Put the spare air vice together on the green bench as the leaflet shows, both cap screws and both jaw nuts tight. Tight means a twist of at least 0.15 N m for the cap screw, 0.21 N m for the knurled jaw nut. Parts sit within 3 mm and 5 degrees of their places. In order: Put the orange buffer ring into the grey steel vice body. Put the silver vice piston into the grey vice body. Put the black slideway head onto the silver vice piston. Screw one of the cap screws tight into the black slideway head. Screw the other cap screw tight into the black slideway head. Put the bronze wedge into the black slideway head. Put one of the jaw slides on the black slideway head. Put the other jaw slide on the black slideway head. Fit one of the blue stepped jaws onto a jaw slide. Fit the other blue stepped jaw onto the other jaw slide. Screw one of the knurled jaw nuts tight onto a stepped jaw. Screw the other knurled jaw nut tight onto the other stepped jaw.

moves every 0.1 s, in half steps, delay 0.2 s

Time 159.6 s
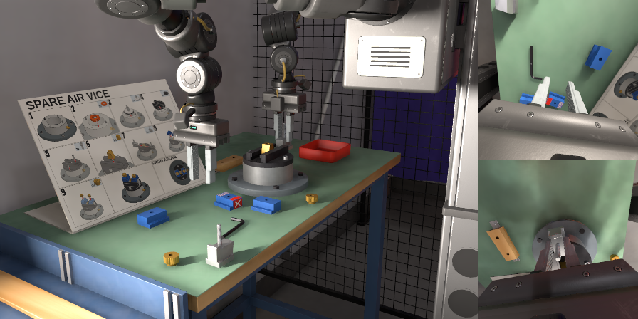C515 R530584587500600501582500442021e539487640 L480585505499600500418500557032e459487456

hold
hold
R499500497
R502500501
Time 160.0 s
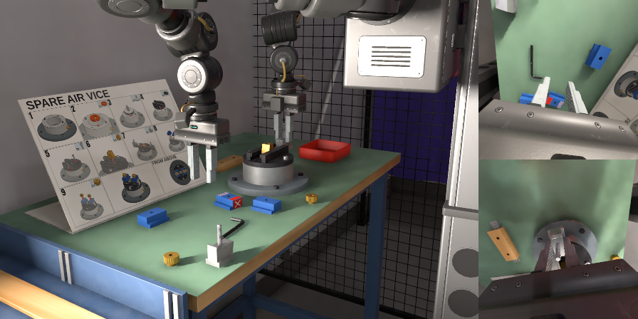C515 R530584587500600501581501442021e538487639 L480585506499600500418500557032e459487457

R504500502
hold
R501500498
R498500495
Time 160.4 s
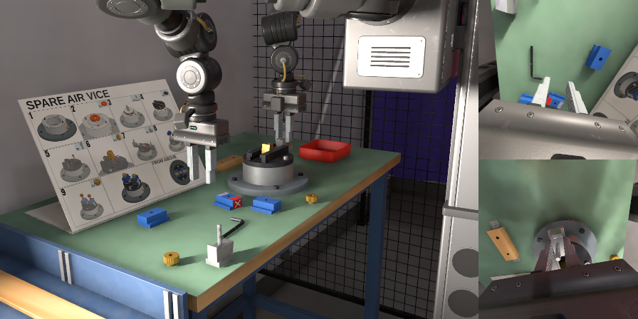C515 R530584587500600500582501442021e539488640 L480585505500600500418500557032e459487456

R497500492
R495500491
hold
hold
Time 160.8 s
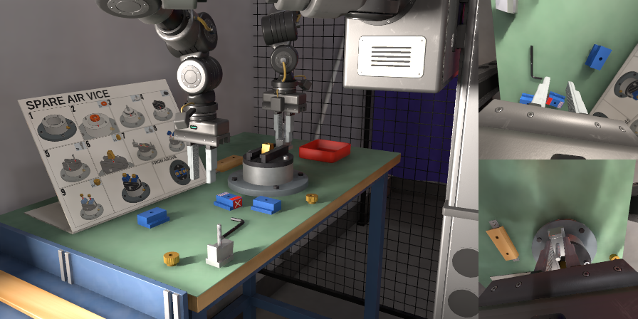C515 R530584586500600501582501442021e538488639 L480585505499600500418500557032e459487456

hold
R500500500
R497500497500500500500
R495500491
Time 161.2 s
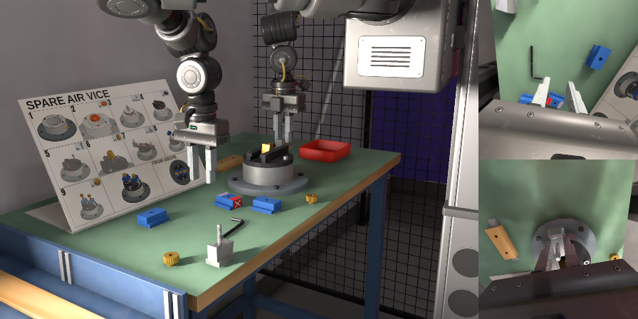C515 R529584586500600500582500442021e538488639 L480585505499600500418500557032e459487456

R492500488
R492500488
R493500490
R493500490
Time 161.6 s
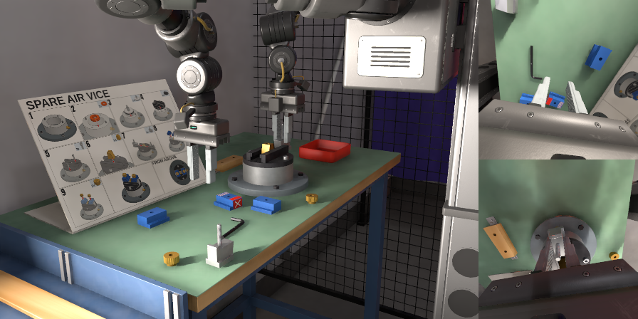C515 R528584585500600500582500442021e537488638 L480585505499600500418500557032e459487456

R493500490
R493500490
R493500490
R492500488
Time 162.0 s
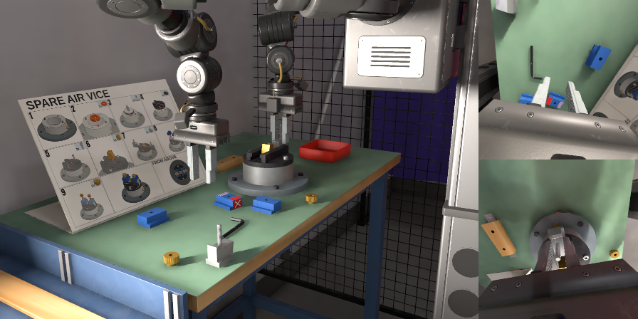C515 R527584583500600500582500442021e536488636 L480585505499600500418500557032e459487456

R492500488
R491500490
R493500490
R493500490
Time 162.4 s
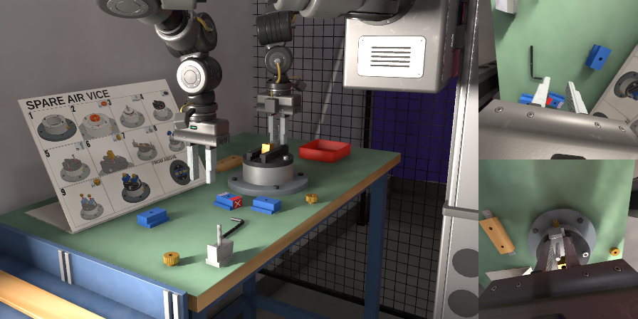C515 R525584581500600500582500442021e535488634 L480585505499600500418500557032e459487456

R493500490
R491500490
R491500490
R493500490
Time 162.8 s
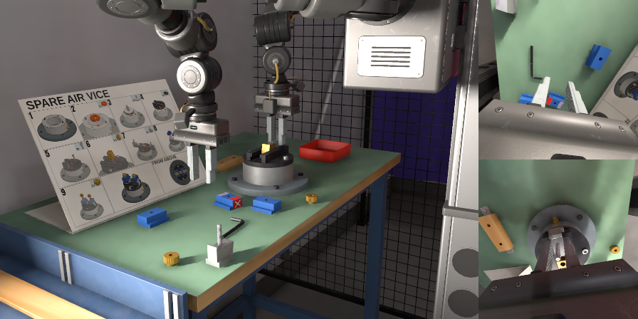C515 R524584579500600500582500442021e534488632 L480585505499600500418500557032e459487456

R496500494
hold
hold
R500498500
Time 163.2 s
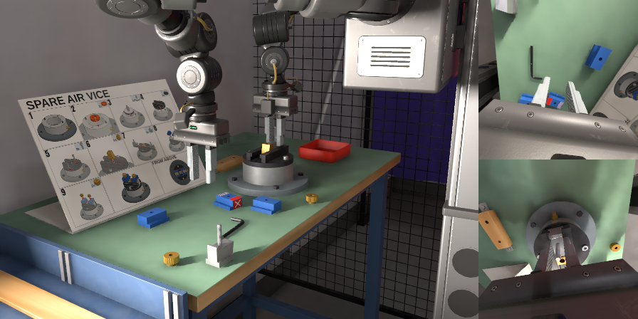C515 R523584577500600500582500442021e533488630 L480585505499600500418500557032e459487456

hold
hold
hold
R500500500500500500511
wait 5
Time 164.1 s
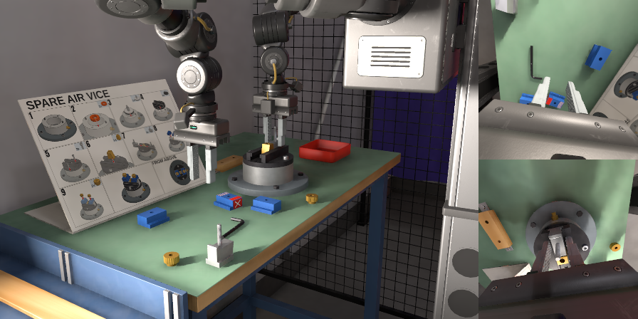C515 R523584577500600500582500442032e533488630 L480585505499600500418500557032e459487456

R502468501
R502436501
R505408513e518406514
R511406529e531392523
R520426564e552412550
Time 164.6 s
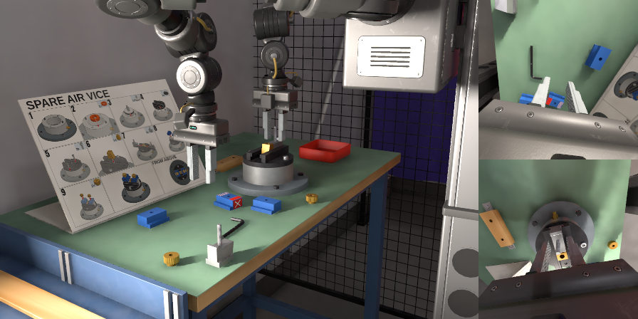C515 R523579577500600500582500442032e533484631 L480585505500600500418500557032e459487456

R529458594
R533486613
R535498618
R536504617
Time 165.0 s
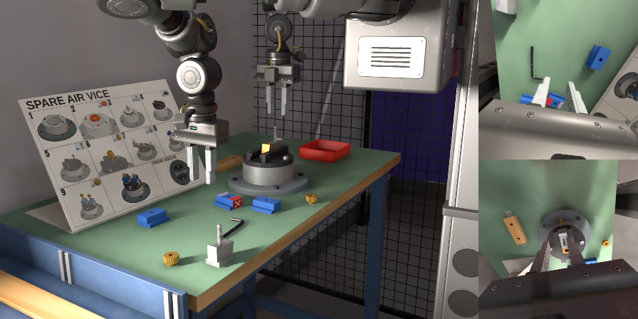C515 R526565588500600500582501442032e542468640 L480585505500600500418500557032e459487456

R536504612e597506582
R536504612e601504573
R535504614e602504565
R534504616
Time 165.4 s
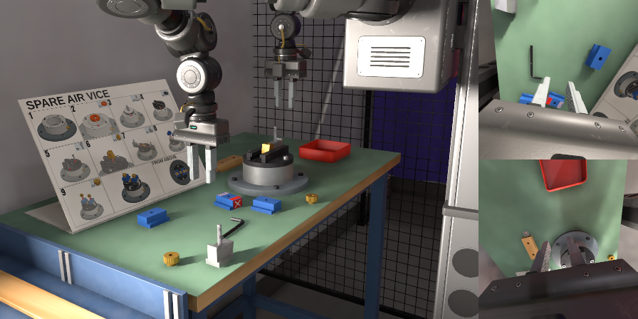C515 R533565610500600500582500442032e561469658 L480585506500600500418500557032e459487456

R533506613
R531514599
R526520579
R518526554
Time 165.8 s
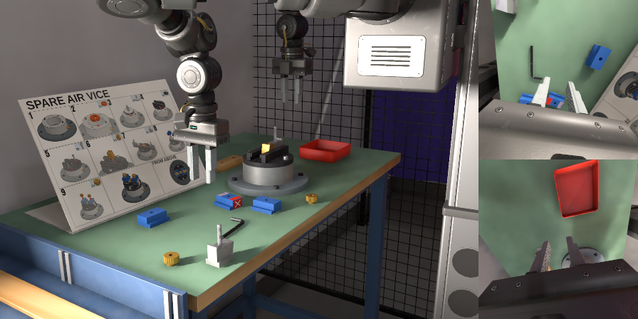C515 R540566632500600500582500442032e581471669 L480585505499600500418500557032e459487456

R509528530
R502520514
hold
hold
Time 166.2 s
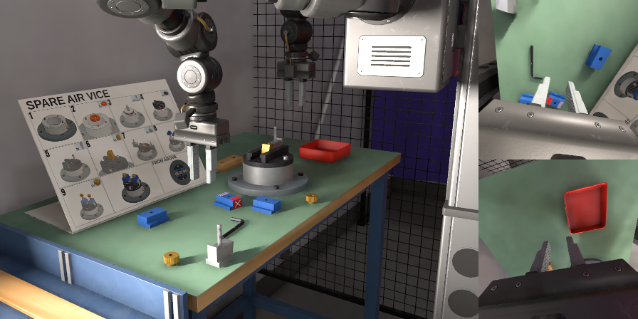C515 R544570644500600500582500442032e590475673 L480585505499600500418500557032e459487456

hold
hold
hold
B496500499
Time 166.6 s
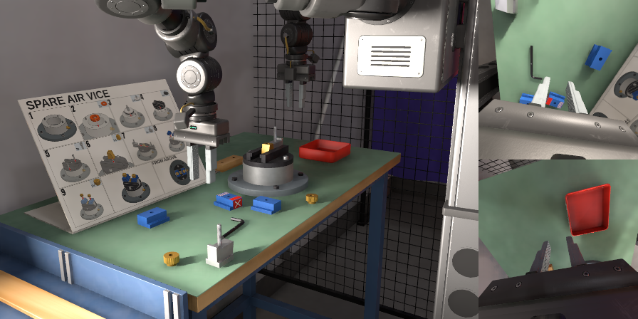C515 R544571645500600500582500442032e590476673 L480585505499600500418500557032e459487456

B484500495
B468500490
B456501486
B449501483
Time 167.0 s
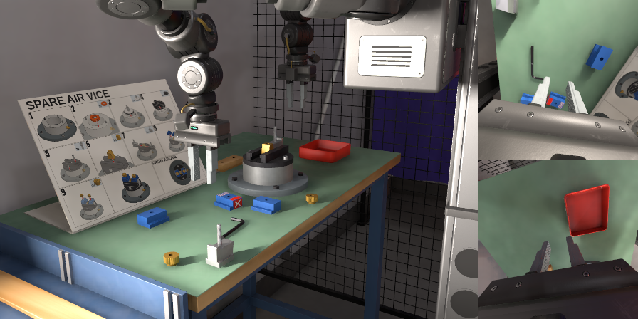C515 R546572644501600500581500442032e593476672 L481585505500600500418500557032e461487456

B452501485
B460500489
B476500493
hold
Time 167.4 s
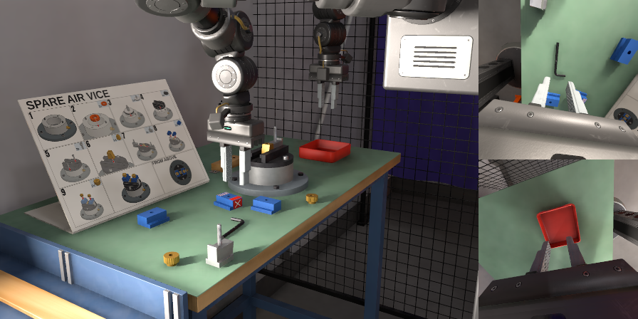C515 R571571636500600500579501438032e617476663 L500584500499600500421499561032e475487453

hold
hold
hold
hold
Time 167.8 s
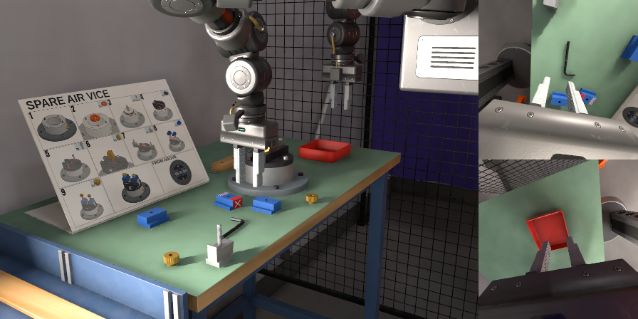C515 R576571634500600500578500437032e624476659 L504585499499600500421500562032e480487451

hold
hold
hold
hold
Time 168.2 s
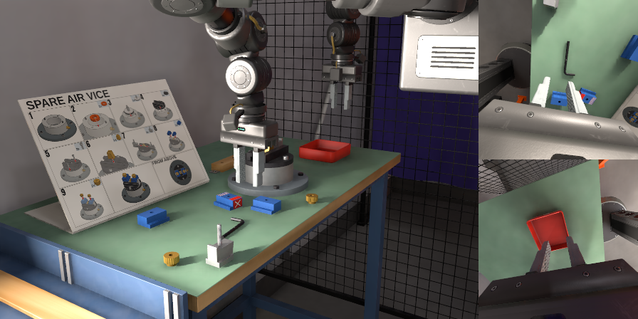C515 R577571634500600500578500437032e624476660 L504585498499600500421499562032e480487451

hold
hold
L490496467500500500508
L477496437
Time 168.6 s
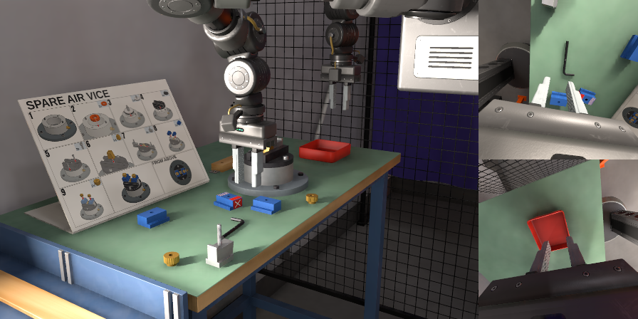C515 R576571634500600500578500437032e624476660 L504585499500600500421500562032e479487451

L467494407
L466492393
L464490388500498500500
L465492392e548498377
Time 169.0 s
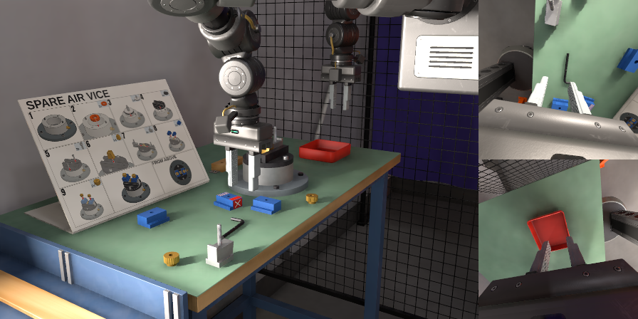C515 R576572634500600500578500437032e624476660 L500584489500600500421500562040e481487439

L468502405e548500392
L474510421e542506420
L480520445
L488526468
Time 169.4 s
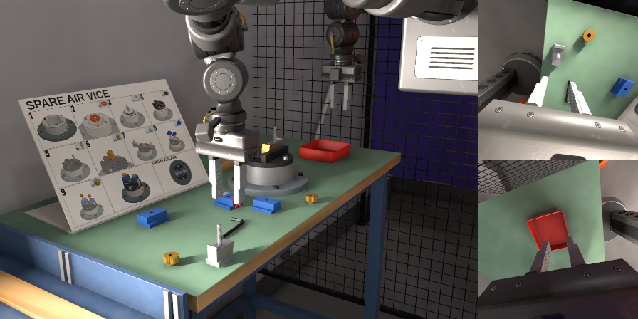C515 R576571634500600500578500437032e624476660 L493583468500600500421500561040e490487414

L495520487
hold
L500500500500498500500
hold
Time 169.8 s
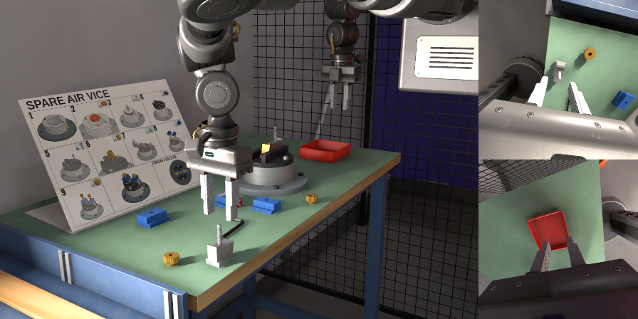C515 R576571634500600500578500437032e624476660 L491587460500600500421500561040e494489407

hold
hold
hold
hold
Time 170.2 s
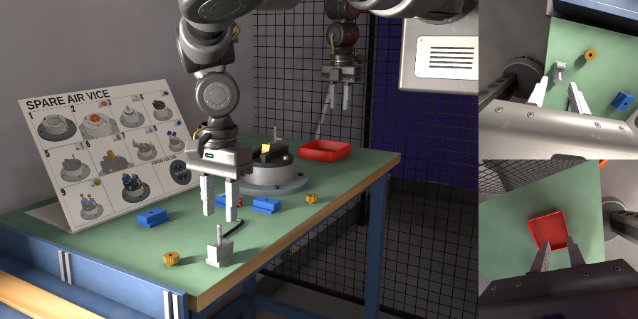C515 R576571634500600500578500437032e624476660 L491587460500600500420500560040e494489407

L500520504
L499540508
L499558506
L498562504
L500556500e498538505
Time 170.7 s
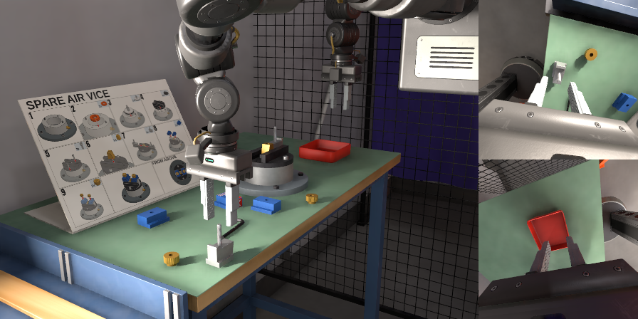C515 R576571634500600500578500437032e624476660 L491591461500600500420500560040e493491409

L501542498
L503524499
L502512501
L499506502
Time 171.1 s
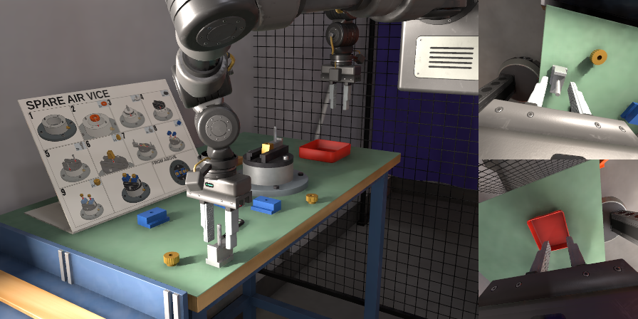C515 R576571634500600500578500437032e624476660 L490601461500600500420500560040e492497411

hold
L500500500
L500498500500500500460
hold
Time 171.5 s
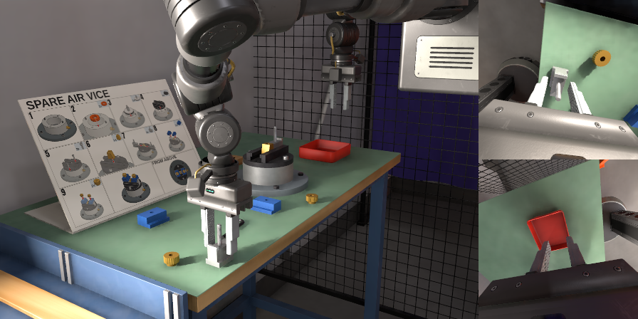C515 R576571634500600500578500437032e624476660 L490603462500600500420500560040e491498412

hold
L500500500
hold
hold
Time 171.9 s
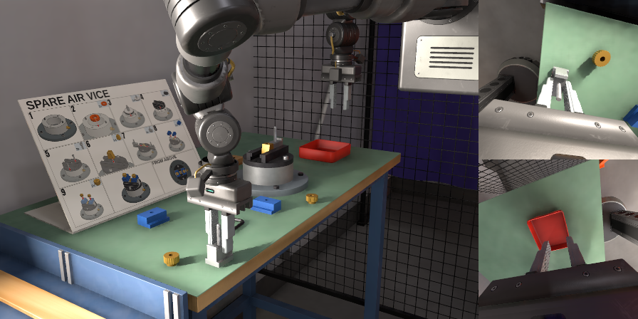C515 R576571634500600500578500437032e624476660 L490603462500600500420500560021e491498412

L502468501
L502434505
L504406526502498501500
L508400547500498500500
L512416577
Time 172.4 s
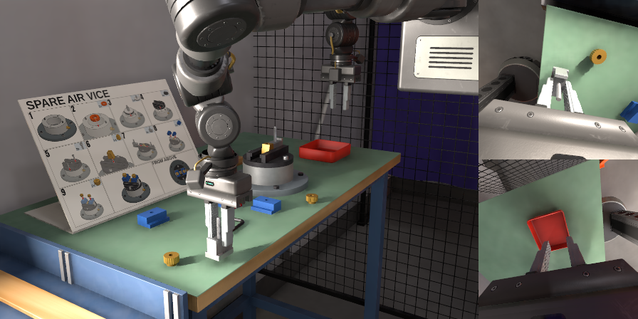C515 R576571634500600500578500437032e624476660 L490598462500600500420500560021e492496410

L513440598e455460596
L516466612
L518478617500498500500
L519484620
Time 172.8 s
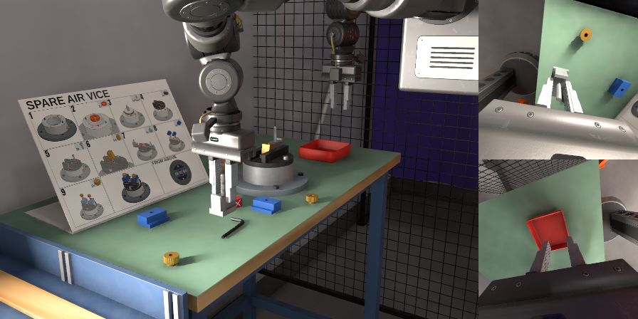C515 R576571634500600500578500437032e624476660 L493582475500600500420500560021e487488420

L520484618
L519484620
L520484618e493486624
L519484620500498500500e501482625
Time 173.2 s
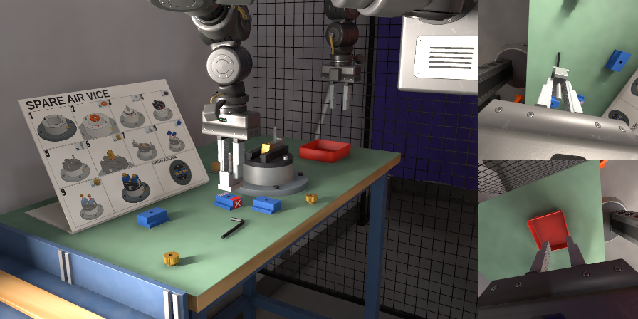C515 R576571634500600500578500437032e624476660 L496579497500600500419500559021e480485444

L520484618e510468625
L520484618e517470619
L518486617e525476616
L517488615502498501500
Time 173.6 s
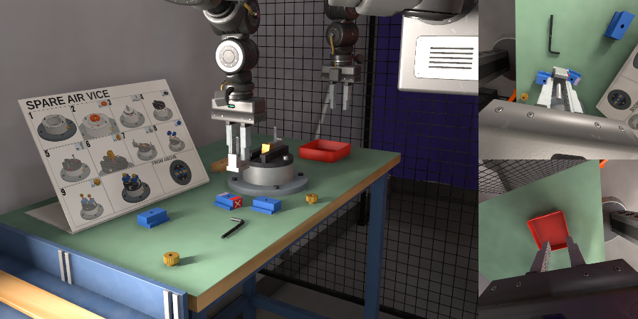C515 R576571634500600500578500437032e624476660 L500576520500600500419500558021e480482469

L516492612
L516510592
L513528569
L507540538
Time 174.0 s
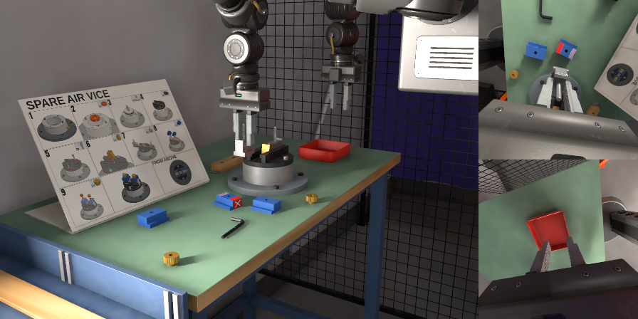C515 R576571634500600500578500437032e624476660 L503574543500600500418500557021e486480490

L501538513
L498524499
hold
hold
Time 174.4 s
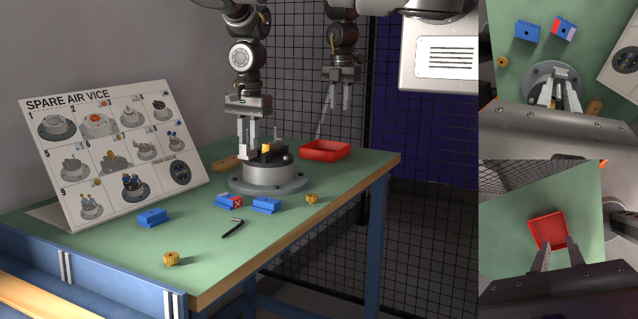C515 R576572634500600500578500437032e624476660 L505581553500600500418500557021e489485500

hold
hold
hold
hold
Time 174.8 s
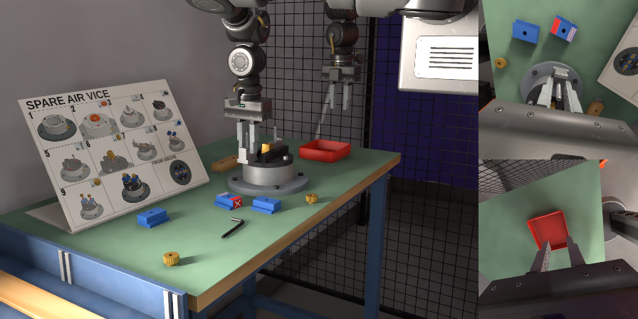C515 R576571634500600500578500437032e624476660 L505582552500600500418500557021e489486500

hold
hold
hold
L504500502
L505504502
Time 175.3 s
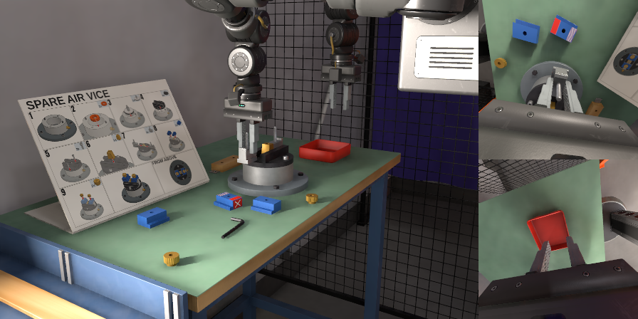C515 R576571634500600500578500437032e624476660 L505582552500600500418500557021e489486500

L507506503
L507506505
L508504506
L508504508
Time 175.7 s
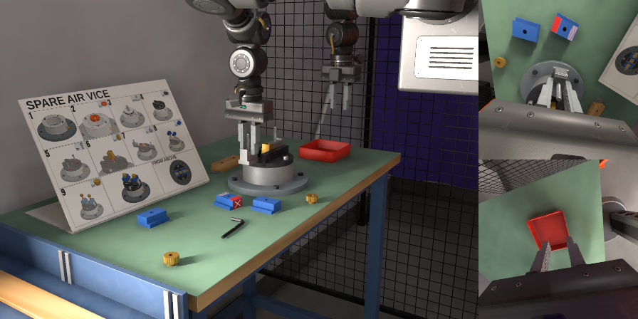C515 R576571634500600500578500437032e624476660 L506583553500600500418500557021e490487500

L508502508
L506500507
L505498504
hold
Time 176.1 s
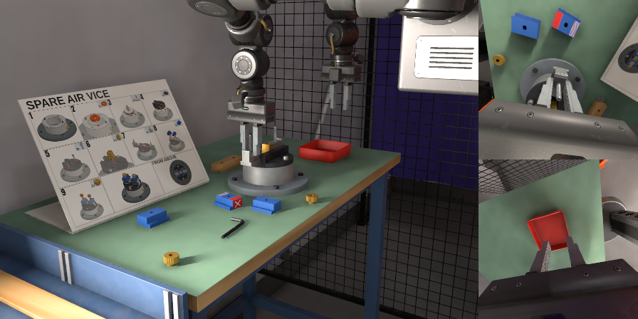C515 R576571634500600500578500437032e624476660 L507584554500600500418500557021e490488502

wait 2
L502498501
L505498504
L508498508
L509498510
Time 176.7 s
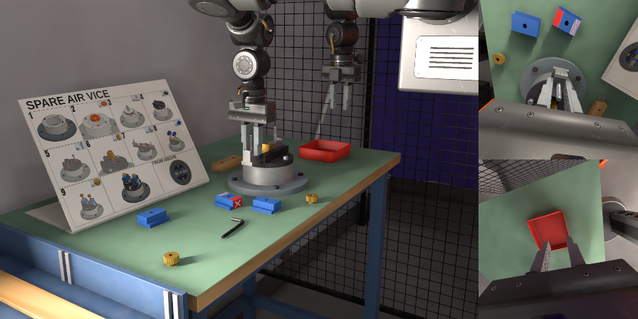C515 R576571634500600500578500437032e624476660 L507584555500600500418500557021e491488503

L509498510
L507496510
L507496510
L507498510
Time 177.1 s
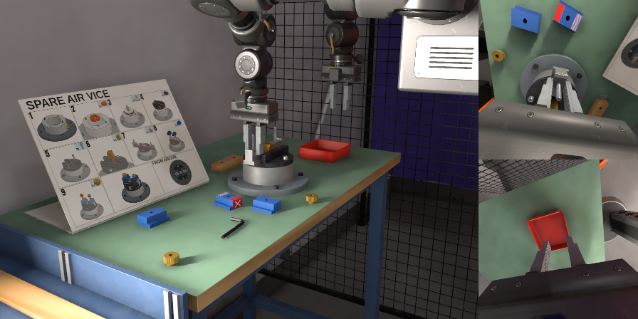C515 R576571634500600500578500437032e624476660 L509584557500600500418500557021e492488504

L509498510
L509498510
L509496510
L507498510
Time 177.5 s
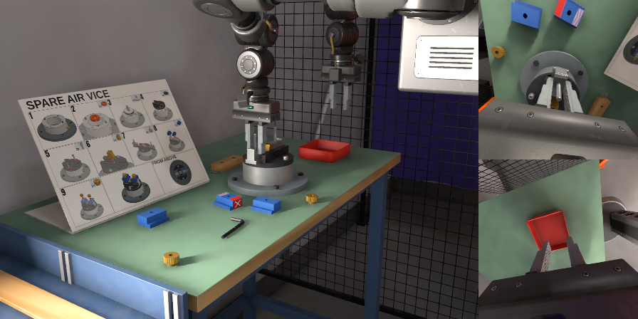C515 R576571634500600500578500437032e624476660 L510584559500600500418500557021e493488506

L507498510
L507498510
L507498510
L507498510
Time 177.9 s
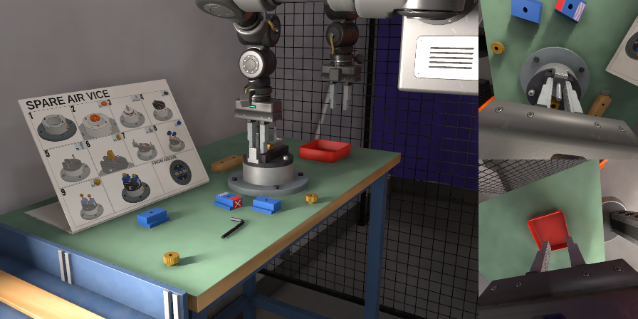C515 R576571634500600500578500437032e624476660 L512584561500600500418500557021e494489508

L507498510
L509496509
L508496508
hold
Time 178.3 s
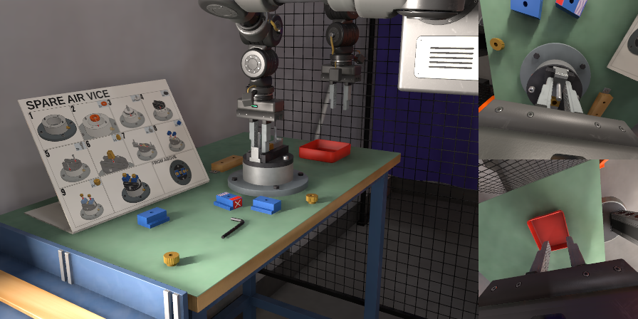C515 R576571634500600500578500437032e624476660 L513584563500600500418500557021e495489510

L502498501
hold
hold
L500500500500500500511
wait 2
